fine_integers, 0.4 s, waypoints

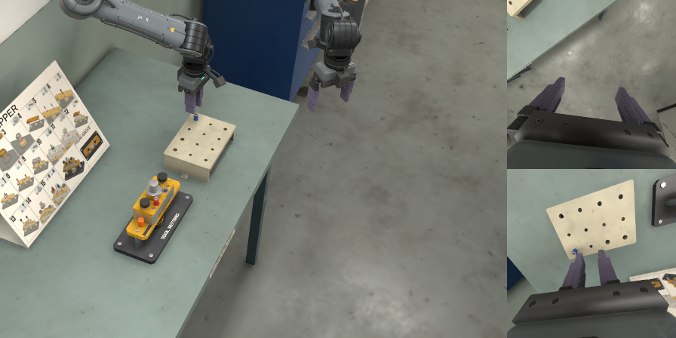R 234 -241 161, 0 0 -100, 58 -81 0, 26. L 490 29 293, 0 0 -100, 0 100 0, 94. Base. Camera 1588 -898 1461, -58 38 -72, 47 88 8
23383,-24108,16148,29908,9561,46,2645,48982,2867,29273,6,-31413,-12,9400,0,0,0

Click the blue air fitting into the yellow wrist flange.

19347,-20799,12113,29488,11016,84,2645,48993,2861,29308,4,-31419,-5,9400,-3,15,4
